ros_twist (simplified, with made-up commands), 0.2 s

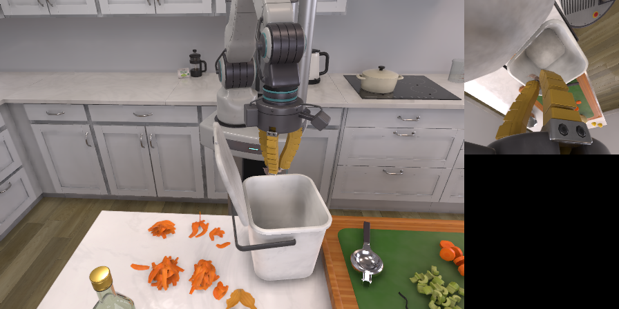R 415 237 249, 3 2 -100, -100 -1 -3, 6. Camera 945 373 599, -79 -35 -51, -40 92 -2

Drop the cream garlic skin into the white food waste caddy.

twist: {linear: {x: -0.022, y: 0.052, z: -0.192}, angular: {x: 0.00, y: 0.02, z: 0.00}}
gripper: {position: 0.000}
